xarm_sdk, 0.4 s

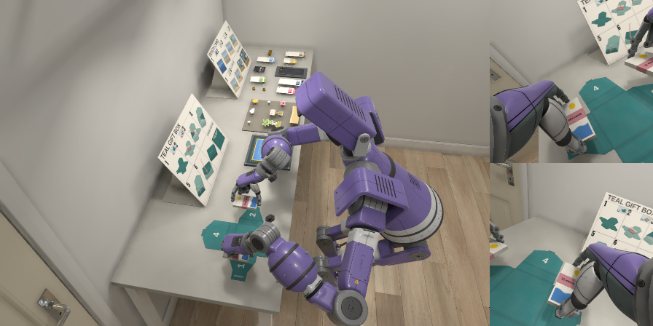R 481 66 103, 4 27 -96, 99 -11 2, 59, tips 15 -4 124, 15 97 125, 6 45 63, -10 43 55. L 487 277 90, -1 -16 -99, -99 14 -1, 58, tips 15 2 124, 15 -98 125, 7 -45 62, -10 -43 56. Base. Camera 347 911 1163, 11 -70 -71, -99 -11 -4
right.set_servo_cartesian([481.2, 65.7, 103.2, 179.1, -16.0, 84.1])
right.set_gripper_position(525)
right.move_thumb(14.8, -3.7, 124.2)
right.move_index(14.9, 96.5, 125.3)
right.move_middle(6.4, 44.6, 62.8)
right.move_ring(-10.2, 43.1, 55.3)
left.set_servo_cartesian([486.8, 276.7, 90.2, -179.5, -9.0, -98.3])
left.set_gripper_position(518)
left.move_thumb(14.8, 2.1, 124.4)
left.move_index(14.7, -98.1, 125.1)
left.move_middle(6.5, -44.7, 62.3)
left.move_ring(-10.2, -42.5, 56.1)
base.move(0.0, 0.0, 0.0)

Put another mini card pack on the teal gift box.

right.set_servo_cartesian([481.5, 65.1, 103.2, 179.1, -16.0, 84.1])
right.set_gripper_position(390)
right.move_thumb(14.8, 5.0, 125.3)
right.move_index(14.5, 87.4, 126.6)
right.move_ring(-10.2, 42.7, 55.7)
left.set_servo_cartesian([487.4, 276.1, 90.4, -179.6, -9.0, -98.2])
left.set_gripper_position(383)
left.move_thumb(13.8, -7.9, 125.4)
left.move_index(14.9, -89.1, 126.5)
left.move_ring(-10.2, -43.5, 56.1)
base.move(-9.5, 34.7, 1.9)
